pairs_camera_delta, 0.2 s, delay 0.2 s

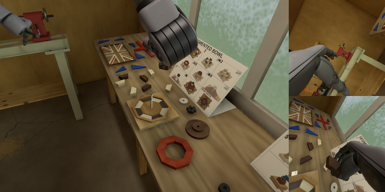R 105 -164 914, 0 77 64, 33 -61 72, 24, tips 15 27 124, 22 66 125, 5 66 125, -12 43 56, -28 40 50. L -651 -340 983, -48 34 81, 4 93 -36, 96, tips 15 12 123, 26 -105 124, 5 -106 125, -16 -106 122, -40 -102 103. Base. Camera 1461, -1 -77 -64

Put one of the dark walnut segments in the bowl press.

R: position x=+1 y=+0 z=+0 rotation rx=-0.1 ry=+0.2 rz=-0.1 grip=-15 thumb thumb_x=+2 thumb_y=+19 thumb_z=-5 index index_x=-1 index_y=-10 index_z=-3 middle middle_x=+0 middle_y=-10 middle_z=-4 ring ring_x=+0 ring_y=+0 ring_z=+0 little little_x=+0 little_y=-1 little_z=+1 | L: position x=+1 y=+0 z=+0 rotation rx=+0.0 ry=+0.2 rz=-0.1 | base forward=+66 left=+76 turn_left=-9.8
